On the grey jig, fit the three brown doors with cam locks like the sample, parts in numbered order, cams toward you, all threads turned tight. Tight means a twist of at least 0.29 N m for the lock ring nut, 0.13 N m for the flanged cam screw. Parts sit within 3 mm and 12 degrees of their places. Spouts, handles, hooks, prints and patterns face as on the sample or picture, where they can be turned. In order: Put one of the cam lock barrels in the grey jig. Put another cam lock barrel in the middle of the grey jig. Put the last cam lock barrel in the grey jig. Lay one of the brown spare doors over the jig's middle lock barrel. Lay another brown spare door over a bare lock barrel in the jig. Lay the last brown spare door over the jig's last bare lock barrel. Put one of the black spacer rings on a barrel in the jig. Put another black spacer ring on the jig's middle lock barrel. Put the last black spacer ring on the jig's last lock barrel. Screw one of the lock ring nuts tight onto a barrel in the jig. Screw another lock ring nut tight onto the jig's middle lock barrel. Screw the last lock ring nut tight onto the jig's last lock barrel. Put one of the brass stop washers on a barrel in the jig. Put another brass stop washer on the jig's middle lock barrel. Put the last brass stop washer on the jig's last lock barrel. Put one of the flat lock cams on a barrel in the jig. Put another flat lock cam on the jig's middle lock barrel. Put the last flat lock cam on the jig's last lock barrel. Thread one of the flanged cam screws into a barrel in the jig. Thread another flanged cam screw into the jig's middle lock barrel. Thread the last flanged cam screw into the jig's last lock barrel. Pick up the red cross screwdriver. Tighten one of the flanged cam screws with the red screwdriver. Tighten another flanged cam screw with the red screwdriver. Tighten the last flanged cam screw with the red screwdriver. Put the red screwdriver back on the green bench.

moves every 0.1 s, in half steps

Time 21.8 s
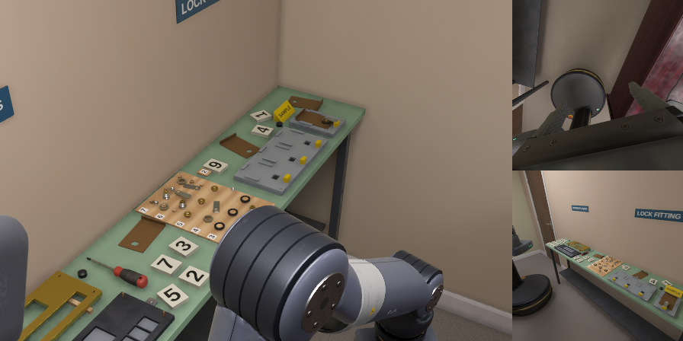C534 R555702402501600500599499512110e509593352

hold
B501499500
B504497500
R500500500 B509494500
B514491500
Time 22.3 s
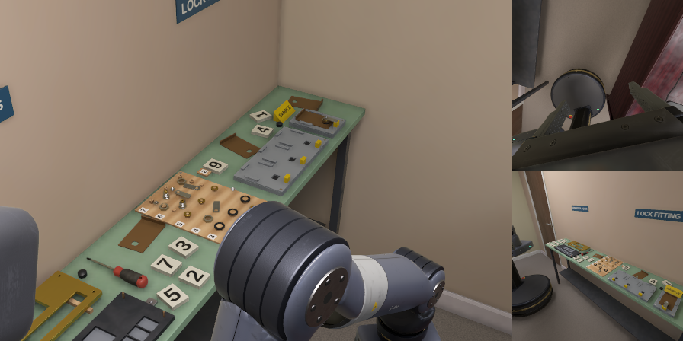C534 R556702404501600501599499512110e510593354

B519487500
B523485500
B527482500
B531479500
B535476500
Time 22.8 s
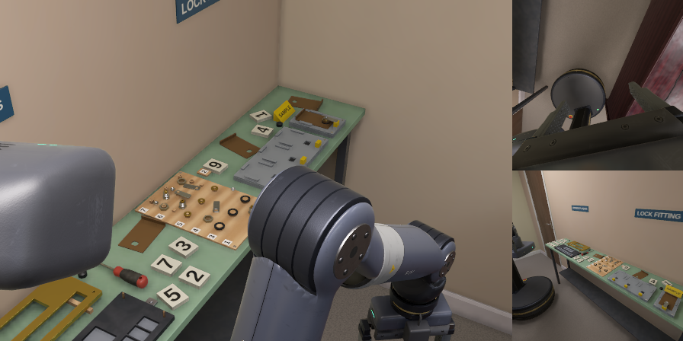C534 R564702420501600500599499512110e517593368

B538474500
B542472500
B545469500
B548467500
B550466500
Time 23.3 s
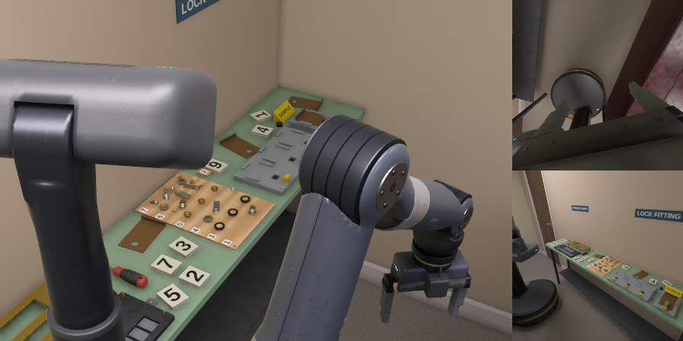C534 R578702445501600500599499512110e530593393

B554464500
B556462501
B558461501
B558461500
B559460500
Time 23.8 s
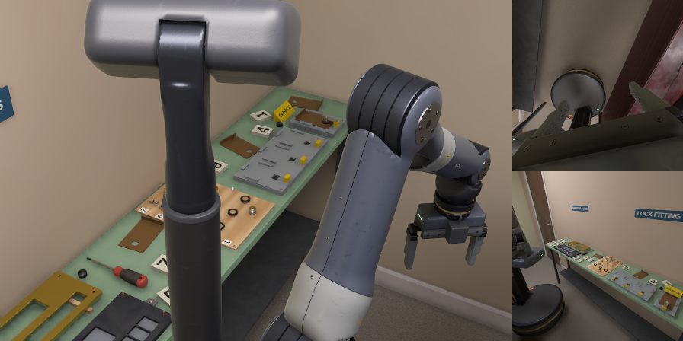C534 R594702479501600500599499512110e546593425

B561458500
B562458500
B561458500
B562458500
B562458500
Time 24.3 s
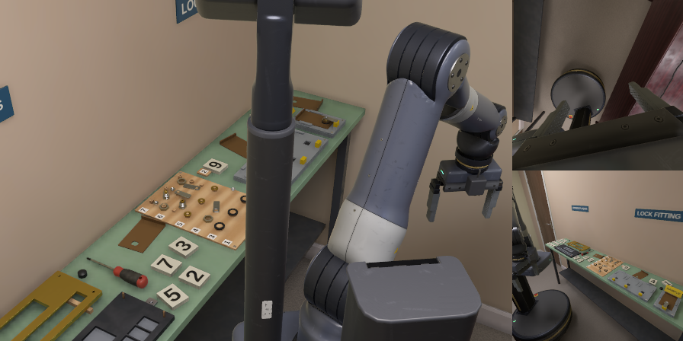C534 R613702515501600500599499512110e565593461

B562459500
B559460500
B558460500
B556461500
B554464500
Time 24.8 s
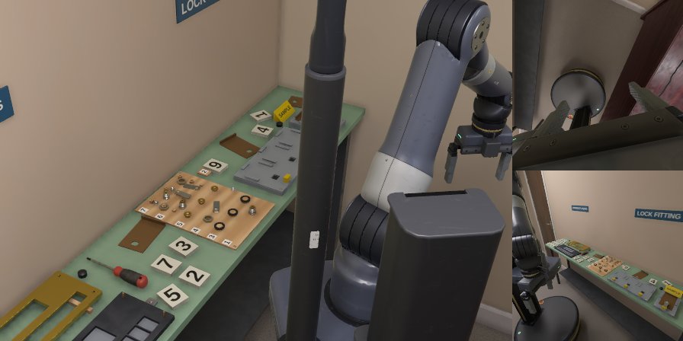C534 R630702549501600500599499512110e582593496

B552465501
B548467501
B545469500
B543471500
B539474500
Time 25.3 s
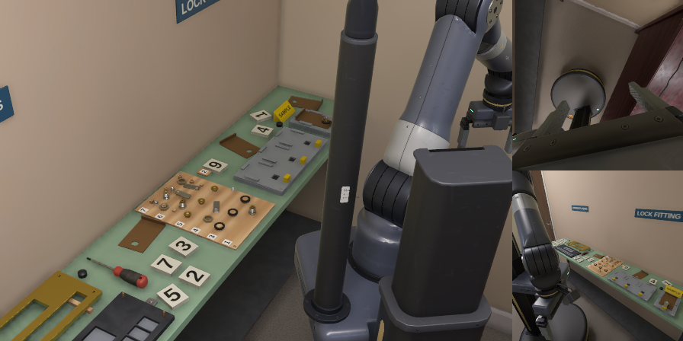C534 R644702576501600500599499512110e597593524

B535476500
B532478500
B529481500
B524484500
B520487500
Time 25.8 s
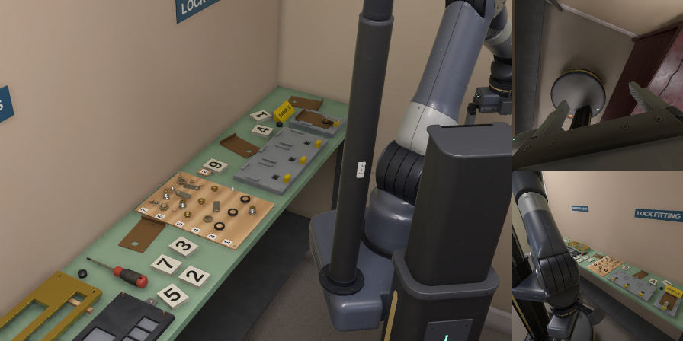C534 R653702593501600500599499512110e606593542

B515490500
B510493500
B506496500
B503498501
B502498507
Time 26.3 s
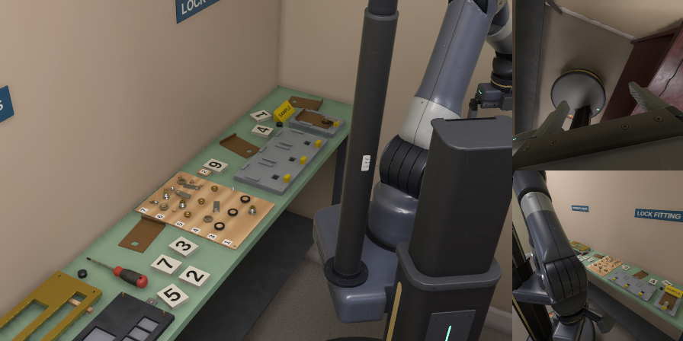C534 R655702598501600500599499512110e608593547

B505496517
B509494527
B513492537
B515490545
B518488554
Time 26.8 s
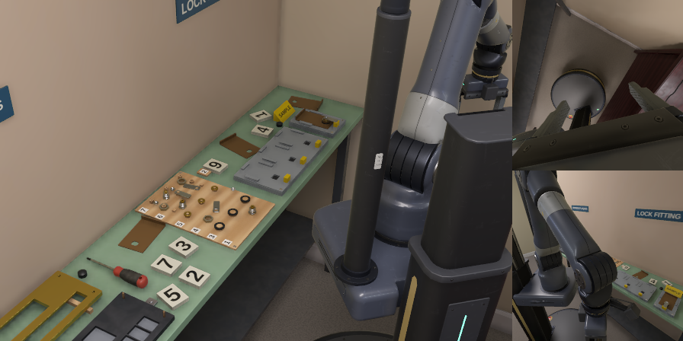C534 R645702612501600501597499525110e606593555

B521487561
B523486568
B525485573
B526484576
B528483580
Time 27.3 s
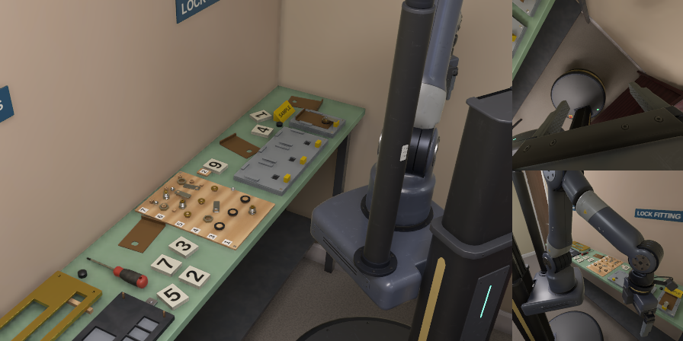C534 R621702638501600501587499550110e599593572

B527483580
B528483581
B527484579
B526484577
B525485574
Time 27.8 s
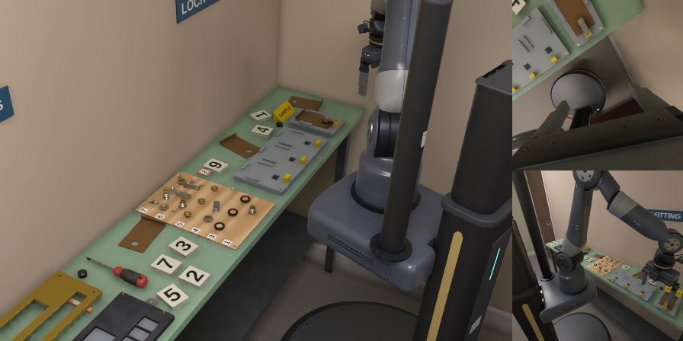C534 R586702658500600501568499573110e585593589

B524485569
B521487562
B519488556
B516490549
B513491539
